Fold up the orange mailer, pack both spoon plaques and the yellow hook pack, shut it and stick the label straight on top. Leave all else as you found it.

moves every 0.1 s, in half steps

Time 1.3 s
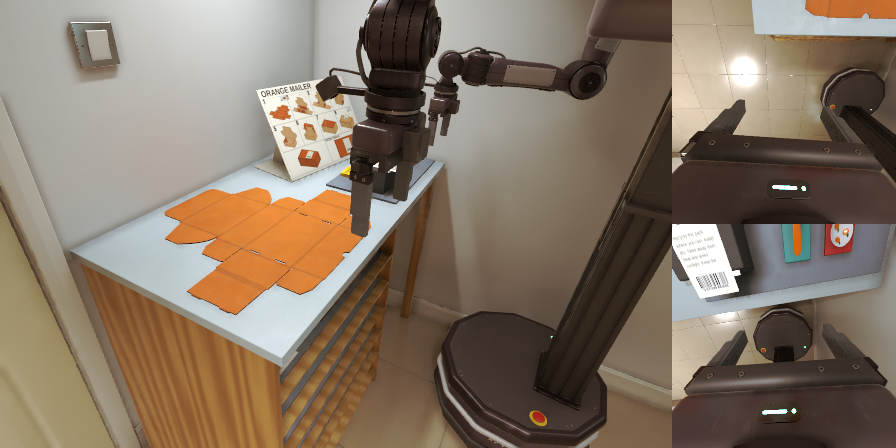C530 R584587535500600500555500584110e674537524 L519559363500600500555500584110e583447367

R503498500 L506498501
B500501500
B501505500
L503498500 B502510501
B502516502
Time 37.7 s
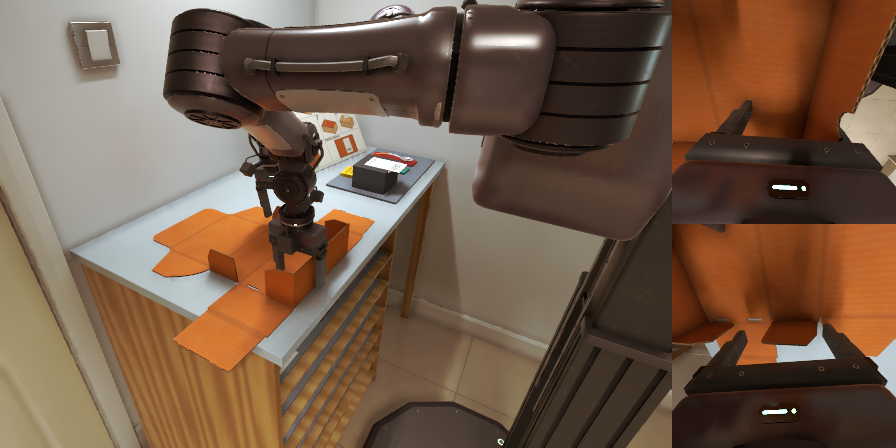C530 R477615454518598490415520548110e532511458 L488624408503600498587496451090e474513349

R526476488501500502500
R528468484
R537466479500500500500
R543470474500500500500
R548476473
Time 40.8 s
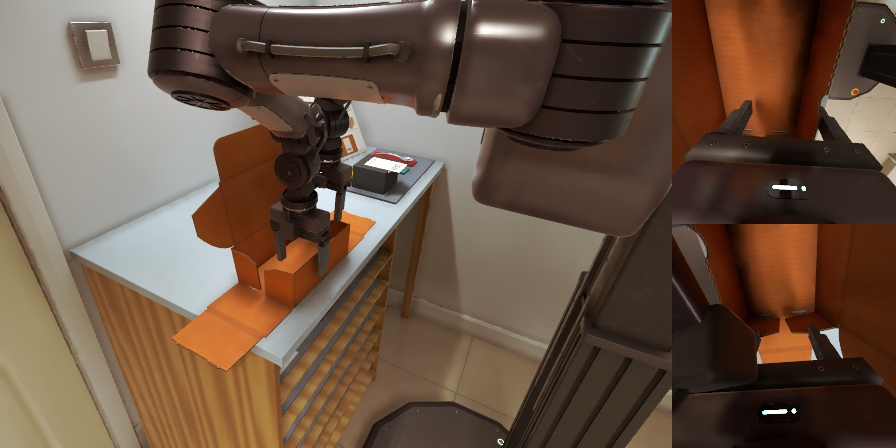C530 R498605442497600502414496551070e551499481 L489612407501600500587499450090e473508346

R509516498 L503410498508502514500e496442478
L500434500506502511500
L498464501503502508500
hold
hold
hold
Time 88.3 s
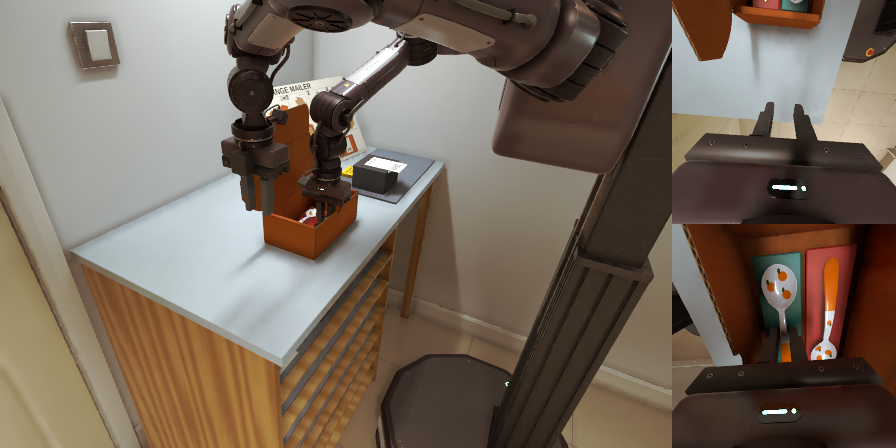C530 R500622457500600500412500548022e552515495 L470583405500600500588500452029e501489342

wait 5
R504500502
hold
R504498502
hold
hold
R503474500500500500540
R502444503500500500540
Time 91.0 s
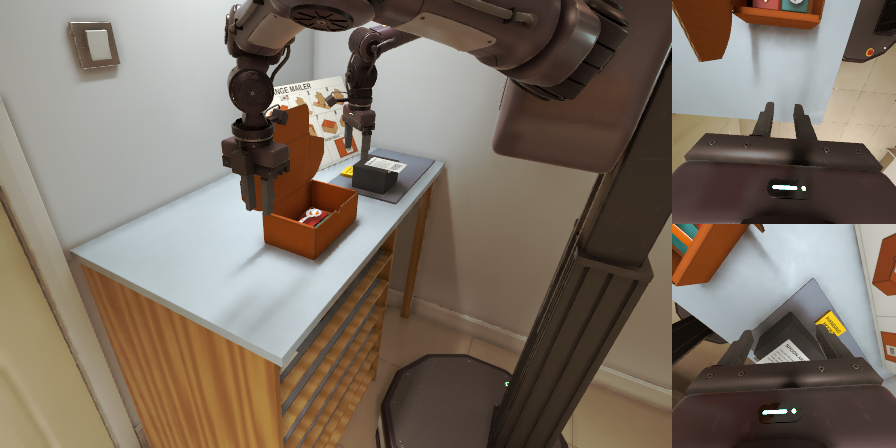C530 R521594518499600500457500590092e589498536 L470583405500600500588500452029e501489342

R511498573500560500500
R511498573500558500500e508506504
R511498573500558500500e508504504
R510498571500558500500e504506502
R512500567500556500500
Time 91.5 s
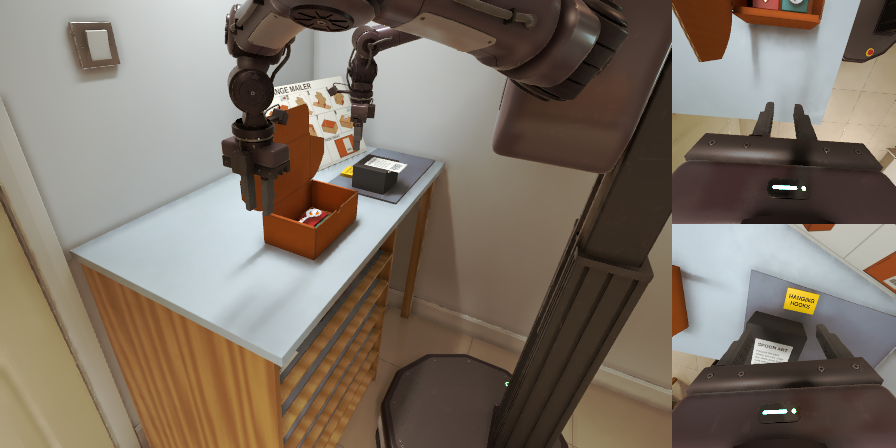C530 R524594540500600500519500598092e594500539 L470583405500600500588500452029e501489342

R509500554502544499500
R508498539502532499500
R503496520501518502500
hold
R503498498500500500500
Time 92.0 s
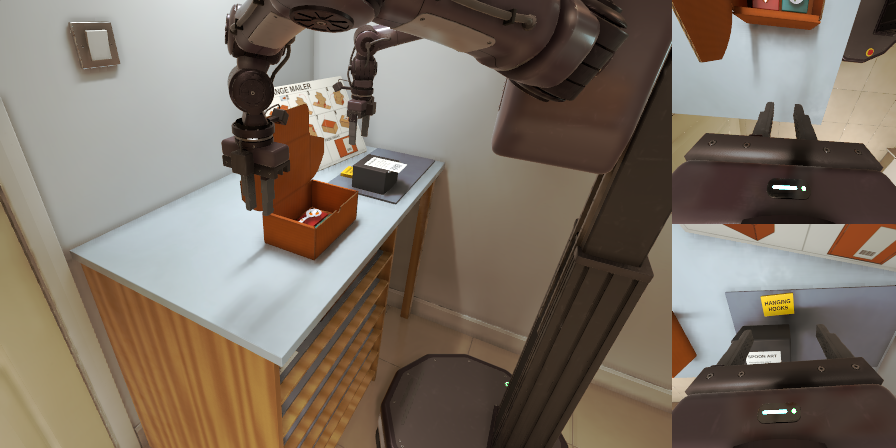C530 R525594550500600500544500590092e595502539 L470583405500600500588500452029e501489342

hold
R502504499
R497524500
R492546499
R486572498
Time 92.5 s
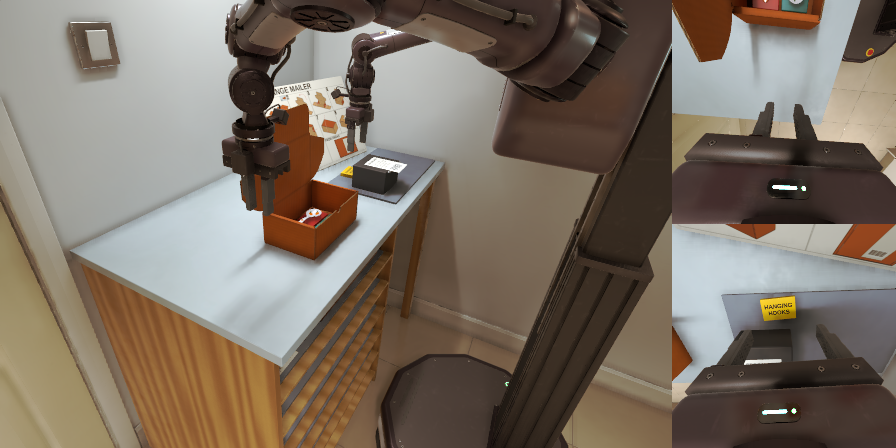C530 R523602550500600500544500590092e593504538 L470583405500600500588500452029e501489342

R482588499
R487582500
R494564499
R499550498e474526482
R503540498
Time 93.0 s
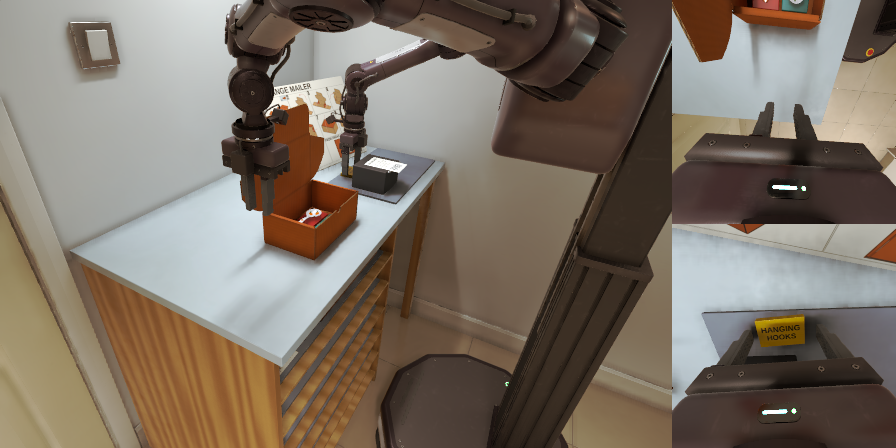C530 R520621550500600500543500590092e584515534 L470583405500600500588500452029e501489342

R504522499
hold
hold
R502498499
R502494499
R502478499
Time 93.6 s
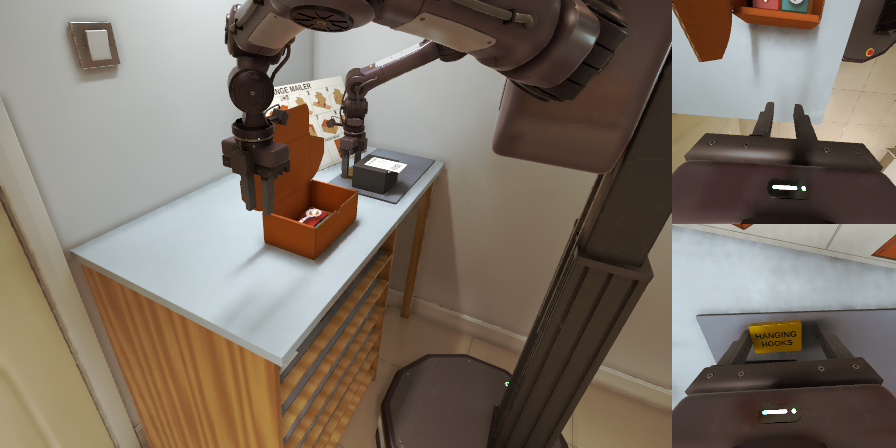C530 R520623550500600500543500590092e584516533 L470583405500600500588500452029e501489342

R504458499
R508436497
R512420496
R518412491
R521416488
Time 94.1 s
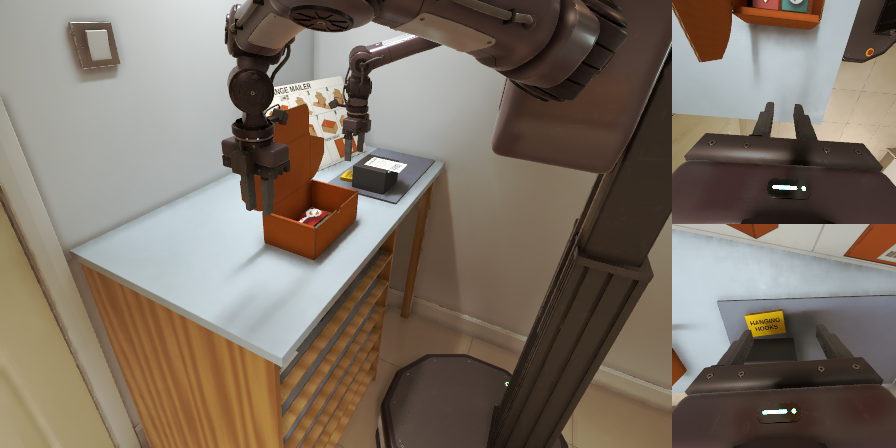C530 R523605549500600500544500590092e591507538 L470583405500600500588500452029e501489342

R520432490e519462508
R515452493e511476504
R509476495e499490498
R506494498
hold
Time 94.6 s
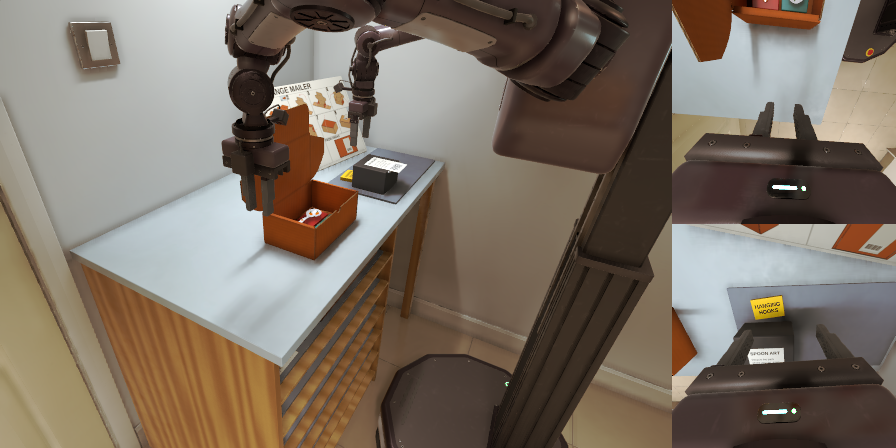C530 R526594547500600500544500590092e596501539 L470583405500600500588500452029e501489342

hold
hold
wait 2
R502498496
hold
hold
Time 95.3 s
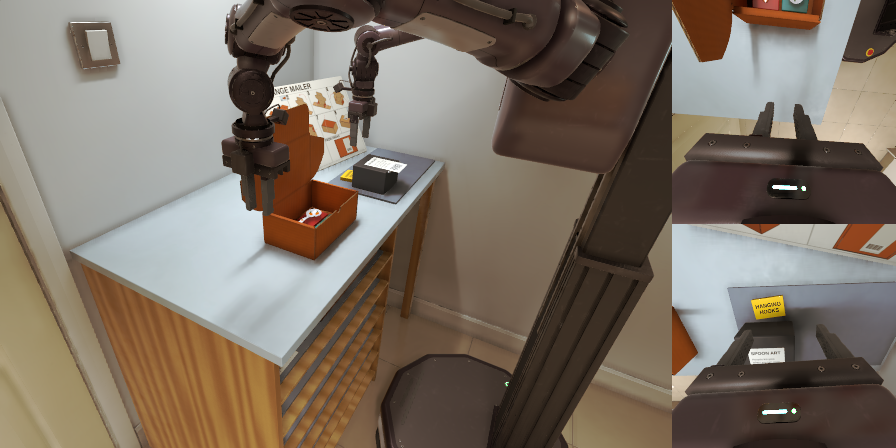C530 R525594547500600500544500590092e596501539 L470583405500600500588500452029e501489342

hold
R488514484500496500500
R474536470500494500500
R474566467500494500500
R482588476
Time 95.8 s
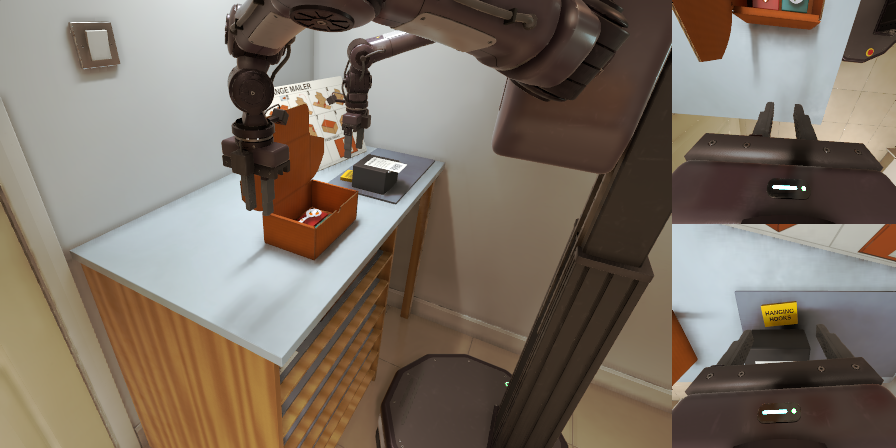C530 R520605542500600500540500592092e590505537 L470583405500600500588500452029e501489342

R493588488501498502500
R500574497501498502500
R504558499
R504544499
R502524499
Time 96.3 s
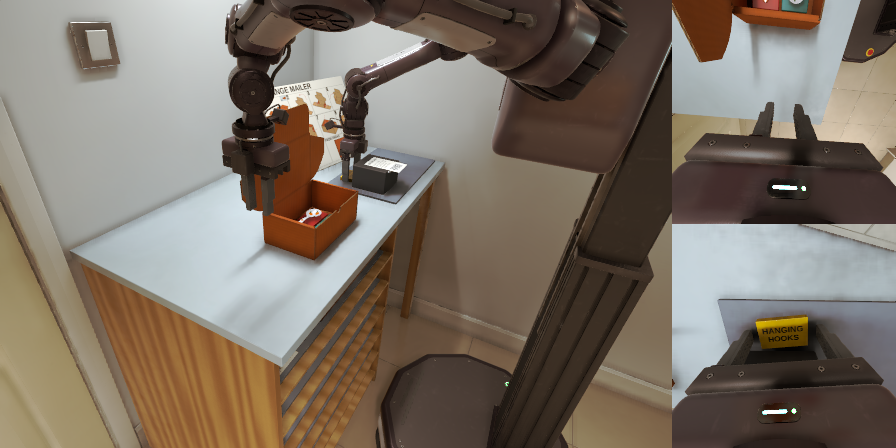C530 R520622541500600500539500592092e585516534 L470583405500600500588500452029e501489342

hold
R502498499
hold
R503494500
R503478500e497486500
R503458498e498474504
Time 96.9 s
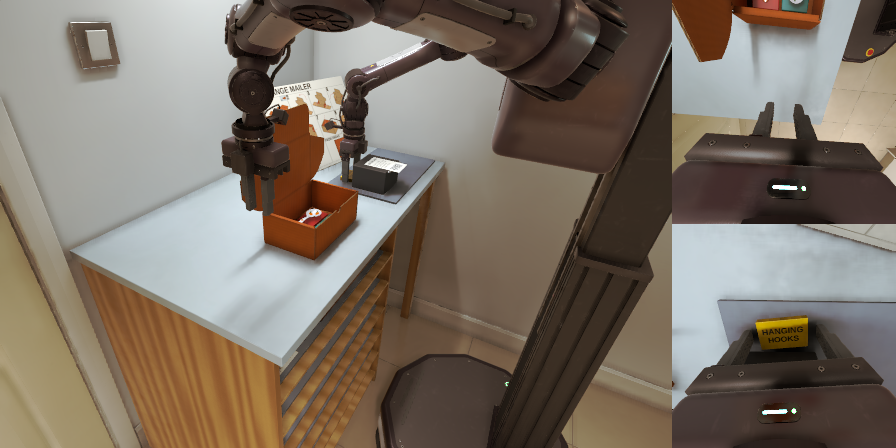C530 R520621541500600500539500592092e585515534 L470583405500600500588500452029e501489342

R508436497
R514420495
R519414492
R521418491
R519434492
